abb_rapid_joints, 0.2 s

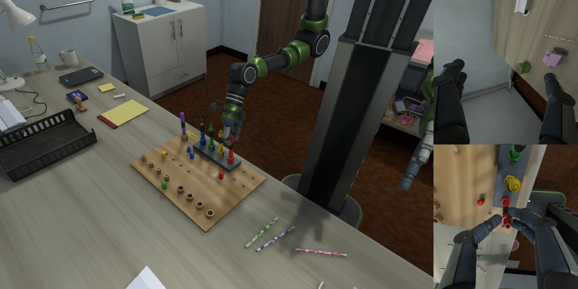R joints 15 -17 109 18 -56 150, 406 -282 145, -1 0 -100, -99 -15 1, 11, tips 0 -15 146, 12 12 147, -12 15 147. L joints 0 -3 132 0 -110 0, 546 222 405, 86 0 -51, -51 0 -86, 126, tips 0 75 145, 12 -74 147, -12 -74 147. Torso joints 777. Base. Camera 1047 142 775, -60 -46 -65, -60 80 -1
T_ROB_R: MoveAbsJ [15.5,-17.4,108.6,18.1,-55.6,150.5], vmax, fine, tool0;
T_ROB_R: g_MoveTo 11.4;
T_ROB_R: Set_thumb [0.0,-15.0,145.6];
T_ROB_R: Set_index [11.5,12.2,146.6];
T_ROB_R: Set_middle [-11.5,14.7,147.2];
T_ROB_L: MoveAbsJ [0.3,-2.7,132.1,0.1,-110.2,-0.2], vmax, fine, tool0;
T_ROB_L: g_MoveTo 126.1;
T_ROB_L: Set_thumb [0.0,75.2,145.4];
T_ROB_L: Set_index [11.5,-74.1,146.5];
T_ROB_L: Set_middle [-11.5,-74.1,146.5];
Set_torso [777.3];
Set_base [0.0,0.0,0.0];

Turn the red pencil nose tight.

T_ROB_R: MoveAbsJ [21.3,-13.4,105.3,35.7,-73.9,114.2], vmax, fine, tool0;
T_ROB_R: g_MoveTo 20.8;
T_ROB_R: Set_thumb [0.0,-19.5,145.6];
T_ROB_R: Set_index [11.5,18.2,146.6];
T_ROB_R: Set_middle [-11.5,18.4,147.2];
Set_base [0.2,0.0,0.0];
